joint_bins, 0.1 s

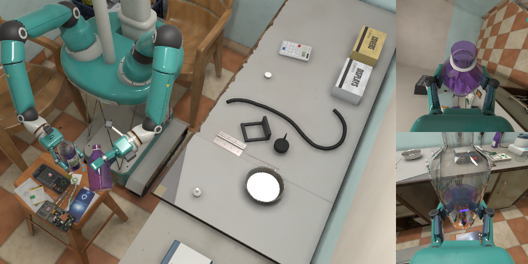R joints -18 63 89 -86 -42 32, 553 200 108, 16 93 -34, 98 -17 0, 58. L joints 34 20 117 -69 -52 -52, 582 353 244, 93 -34 -16, -24 -21 -95, 69. Torso joints 480. Camera 995 888 1403, -51 -23 -83, -49 87 5

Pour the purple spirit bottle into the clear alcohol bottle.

128 128 128 128 128 128 127 139 124 124 103 127 165 154 128
